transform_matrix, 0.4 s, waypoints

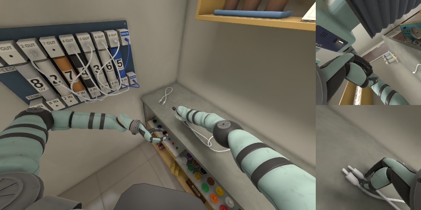R 618 -105 862, 15 11 -98, 58 -81 0, 7, tips 13 25 105, 13 54 105, 5 37 62. L 349 36 1070, 42 -89 -16, 87 44 -21, 25, tips 13 -21 104, 18 -59 105, 3 -58 105. Base. Head 10 42. Camera 89 16 1498, 71 13 -69, 17 -99 0
right matrix: 0.797 0.584 0.155 0.618 0.574 -0.812 0.109 -0.105 0.189 0.002 -0.982 0.862; gripper: 0.007; thumb: 0.013 0.025 0.105; index: 0.013 0.054 0.105; middle: 0.005 0.037 0.062
left matrix: -0.254 0.872 0.419 0.349 0.049 0.444 -0.895 0.036 -0.966 -0.207 -0.156 1.070; gripper: 0.025; thumb: 0.013 -0.021 0.104; index: 0.018 -0.059 0.105; middle: 0.003 -0.058 0.105
base: 0.000 0.000 0.000
head: 0.173 0.732

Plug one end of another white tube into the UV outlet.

right matrix: 0.795 0.589 0.148 0.618 0.579 -0.808 0.107 -0.105 0.183 0.001 -0.983 0.861; gripper: 0.000; thumb: 0.013 0.032 0.104; index: 0.014 0.047 0.105
left matrix: -0.248 0.871 0.425 0.350 0.052 0.450 -0.892 0.036 -0.967 -0.200 -0.157 1.070; index: 0.018 -0.058 0.105
head: 0.182 0.729
